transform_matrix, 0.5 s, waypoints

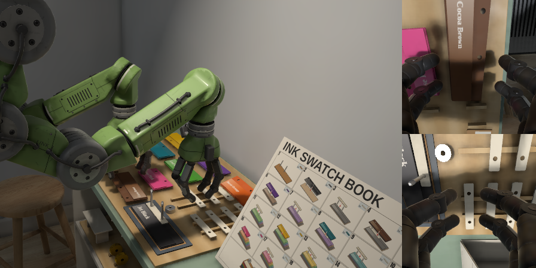R 462 -147 829, -1 0 -100, 100 1 -1, 25, tips 18 -21 146, 18 21 146, -18 20 147, -18 -20 147. L 364 68 805, -1 -6 -100, -100 8 0, 68, tips 18 42 147, 18 -42 146, -18 -42 146, -18 42 147. Base. Camera -12 -979 1368, 46 80 -38, 88 -48 5
right matrix: -0.008 1.000 -0.009 0.462 1.000 0.008 0.001 -0.147 0.001 -0.009 -1.000 0.829; gripper: 0.025; thumb: 0.018 -0.021 0.146; index: 0.018 0.021 0.146; middle: -0.018 0.020 0.147; ring: -0.018 -0.020 0.147
left matrix: -0.081 -0.997 -0.007 0.364 -0.995 0.082 -0.059 0.068 0.059 0.002 -0.998 0.805; gripper: 0.068; thumb: 0.018 0.042 0.147; index: 0.018 -0.042 0.146; middle: -0.018 -0.042 0.146; ring: -0.018 0.042 0.147
base: 0.000 0.000 0.000

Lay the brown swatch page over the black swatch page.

right matrix: -0.009 1.000 0.000 0.589 1.000 0.009 -0.001 -0.205 -0.001 0.000 -1.000 0.795; thumb: 0.018 -0.020 0.147; middle: -0.018 0.021 0.147
left matrix: -0.082 -0.997 -0.007 0.365 -0.995 0.082 -0.064 0.027 0.064 0.001 -0.998 0.797; gripper: 0.069; index: 0.018 -0.043 0.146; ring: -0.018 0.043 0.147
